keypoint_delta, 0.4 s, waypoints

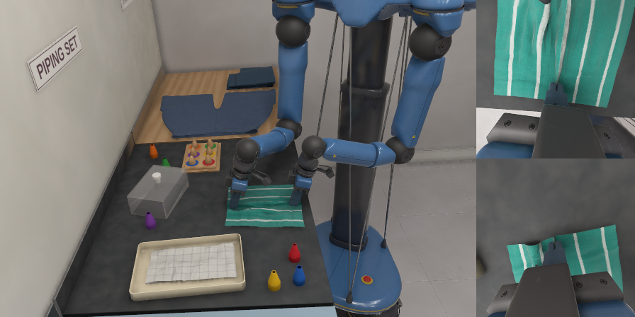R -72 875 1104, -27 96 1, 6 1 100, 2. L 137 875 1101, -26 97 2, 8 0 100, 2. Base. Camera 1692, -3 53 85, 100 6 0

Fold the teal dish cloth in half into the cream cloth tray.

R492463517515500472513504463 L500463505497501485500500494
